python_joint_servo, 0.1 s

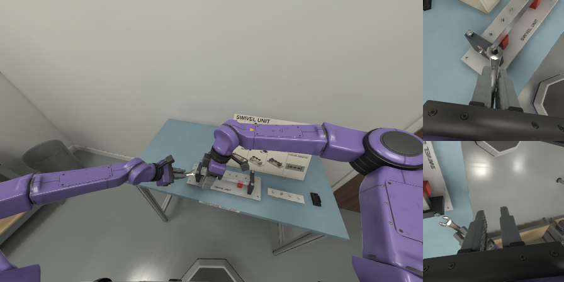R joints 107 29 76 108 101 78 142, 386 21 1082, -24 33 -91, -96 2 26, 24. L joints 105 67 53 124 74 26 -29, 478 139 988, 39 -59 -71, -92 -27 -28, 13. Torso joints 835. Base. Camera 131 2 1554, 71 1 -71, 1 -100 0
right.servo_j([1.863, 0.510, 1.330, 1.884, 1.758, 1.353, 2.474])
right.gripper.move(0.024)
left.servo_j([1.837, 1.166, 0.917, 2.165, 1.298, 0.452, -0.507])
left.gripper.move(0.013)
torso.move(0.835)
base.move(0.000, 0.000, 0.000)

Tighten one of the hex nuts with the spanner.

left.servo_j([1.832, 1.155, 0.919, 2.163, 1.269, 0.452, -0.473])
left.gripper.move(0.000)
